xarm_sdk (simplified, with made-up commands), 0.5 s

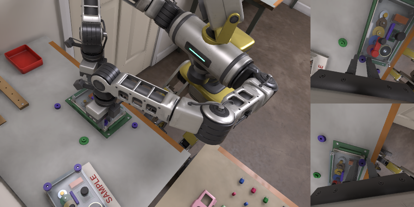R 401 -197 56, 0 0 -100, -79 -62 0, 26. L 465 -31 57, 0 0 -100, -97 -22 0, 25. Base. Camera 719 316 737, -51 -36 -78, -74 65 18
right.set_servo_cartesian([401.2, -197.2, 56.0, 179.9, 0.2, -52.0])
right.set_gripper_position(197)
left.set_servo_cartesian([464.9, -31.0, 56.6, 179.9, 0.1, -77.0])
left.set_gripper_position(196)
base.move(0.0, 0.0, 0.0)

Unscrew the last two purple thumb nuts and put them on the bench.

right.set_servo_cartesian([401.7, -197.1, 56.1, 179.8, 0.2, -95.7])
right.set_gripper_position(0)
left.set_servo_cartesian([464.9, -31.2, 56.9, 180.0, 0.1, -120.7])
left.set_gripper_position(3)
base.move(-0.1, -0.1, 0.0)
